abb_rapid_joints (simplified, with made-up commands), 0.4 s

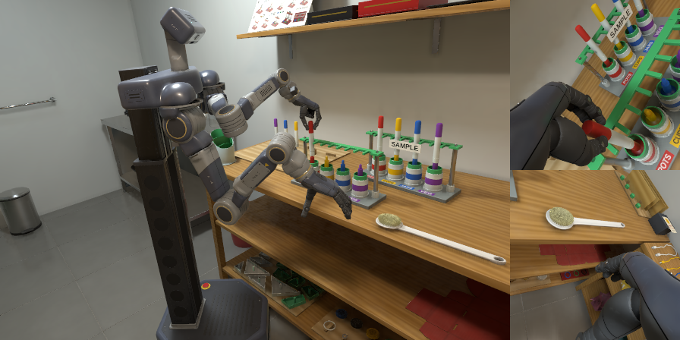R joints 12 26 14 109 10 -100 -22, 481 -322 130, 0 0 -100, 100 0 0, 96, tips 15 -12 123, 21 106 124, 4 106 125, -13 107 122, -28 104 102. L joints -63 85 71 113 -71 -78 -34, 487 180 257, 3 1 -100, -97 -26 -3, 12, tips 15 -33 124, 24 -59 125, 5 -60 124, -10 -43 56, -22 -42 51. Torso joints 575. Base. Camera 383 -1173 602, -10 93 -36, 99 7 -9
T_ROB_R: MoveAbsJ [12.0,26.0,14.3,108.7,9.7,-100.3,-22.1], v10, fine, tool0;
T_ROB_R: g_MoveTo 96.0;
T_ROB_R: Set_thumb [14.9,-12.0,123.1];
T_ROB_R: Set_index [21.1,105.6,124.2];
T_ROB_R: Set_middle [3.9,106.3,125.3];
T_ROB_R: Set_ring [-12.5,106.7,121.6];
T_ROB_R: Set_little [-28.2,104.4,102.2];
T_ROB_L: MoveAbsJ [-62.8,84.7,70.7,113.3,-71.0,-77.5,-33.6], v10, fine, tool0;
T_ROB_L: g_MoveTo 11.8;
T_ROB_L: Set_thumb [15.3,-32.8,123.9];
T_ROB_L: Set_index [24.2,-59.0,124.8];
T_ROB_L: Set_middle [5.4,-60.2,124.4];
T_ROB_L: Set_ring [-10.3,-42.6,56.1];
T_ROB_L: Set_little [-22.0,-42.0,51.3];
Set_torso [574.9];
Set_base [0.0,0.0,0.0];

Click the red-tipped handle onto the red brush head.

T_ROB_R: MoveAbsJ [12.0,26.1,14.3,108.6,9.7,-100.2,-22.1], v10, fine, tool0;
T_ROB_L: MoveAbsJ [-63.2,83.2,72.2,113.8,-69.3,-76.6,-33.5], v30, fine, tool0;
T_ROB_L: g_MoveTo 0.0;
T_ROB_L: Set_thumb [18.2,-58.6,114.0];
T_ROB_L: Set_index [21.7,-46.4,120.1];
T_ROB_L: Set_middle [5.0,-46.5,118.6];
T_ROB_L: Set_ring [-10.7,-42.2,55.8];
T_ROB_L: Set_little [-21.3,-41.2,51.9];
Set_base [-0.1,0.2,0.0];
